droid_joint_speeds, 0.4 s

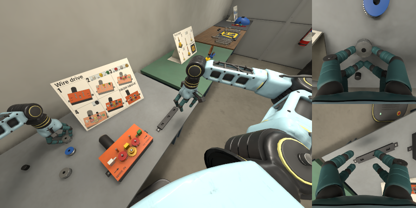R joints 106 88 -105 125 91 -91 -52, 372 -349 151, 0 0 -100, 1 100 0, 44, tips 18 -30 131, 19 30 131, -19 30 131, -19 -29 131. L joints 89 36 -111 62 100 -70 -42, 584 287 28, 0 0 -100, -41 91 0, 32, tips 19 23 130, 19 -25 131, -19 -7 126, -19 7 126. Torso joints 754. Base. Camera 123 -38 573, 58 -32 -75, -48 -88 0

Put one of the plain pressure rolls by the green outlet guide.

[-0.01, 0.01, -0.01, 0.01, -0.01, 0.02, 0.00, 0.61, 0.000, 0.000, 0.000, 0.000, 0.000, 0.000, 0.000, 0.000, 0.000, 0.000, 0.000, 0.000, 0.31, 0.14, 0.03, 0.60, -0.04, -0.21, 0.44, 0.85, 0.000, 0.000, 0.000, 0.000, 0.000, 0.000, 0.000, 0.000, 0.000, 0.000, 0.000, 0.000, 0.006, 0.000, 0.000, 0.000]
